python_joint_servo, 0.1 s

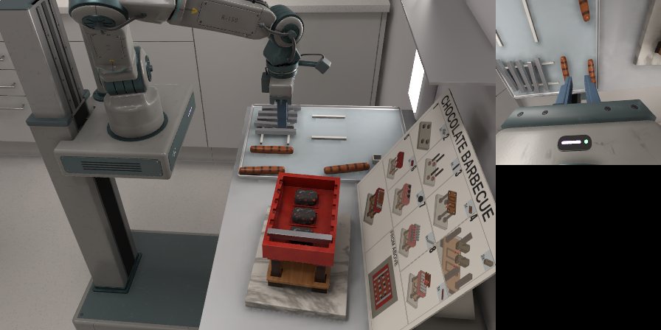R joints -103 -43 -96 117 -47 67 29, 462 -113 1015, 0 0 -100, -2 -100 0, 22. Torso joints 523. Base. Camera 521 -1031 1637, -12 76 -63, 99 12 -5
arm.servo_j([-1.800, -0.744, -1.670, 2.033, -0.821, 1.173, 0.510])
arm.gripper.move(0.022)
torso.move(0.523)
base.move(0.000, 0.000, 0.000)

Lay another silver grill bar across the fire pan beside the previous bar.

arm.servo_j([-1.892, -0.721, -1.678, 2.119, -0.828, 1.103, 0.646])
